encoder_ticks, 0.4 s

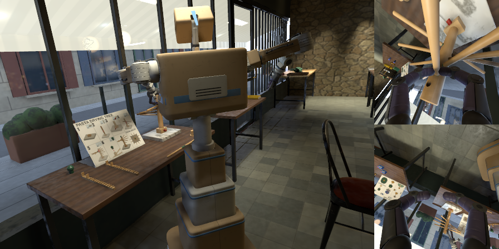R joints 64 125 -70 111 -49 25 -55, 244 -587 337, 53 16 -84, -72 60 -34, 23, tips 0 -20 130, 0 19 130. L joints 85 17 -81 57 -56 -7 33, 622 121 279, 47 -36 -81, 11 93 -35, 6, tips 0 12 130, 0 -11 130. Torso joints 586. Base. Camera -1088 383 582, 93 -26 -28, -29 -95 -8
2773,3474,1246,3316,1491,2337,1427,23,0,-20,130,0,19,130,3019,2247,1121,2691,1406,1964,2419,6,0,12,130,0,-11,130,586,0,0,2048

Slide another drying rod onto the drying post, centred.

2773,3474,1246,3315,1492,2337,1427,23,0,-21,130,0,19,131,3019,2248,1121,2693,1407,1962,2420,6,0,13,130,0,-12,130,586,0,0,2048
